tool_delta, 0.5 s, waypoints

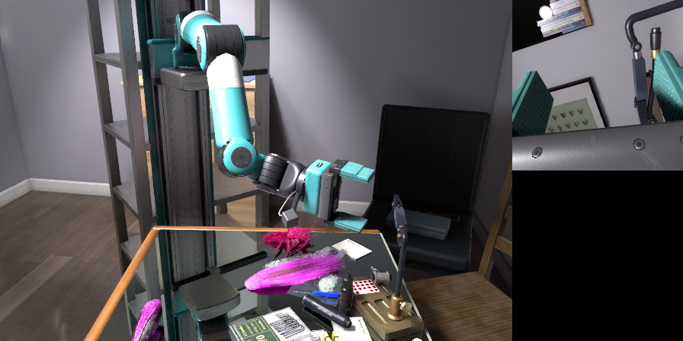R 188 315 699, 85 9 -52, -2 99 14, 94. Camera 547, 0 34 94, 100 1 0

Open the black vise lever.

R500507525505503503500
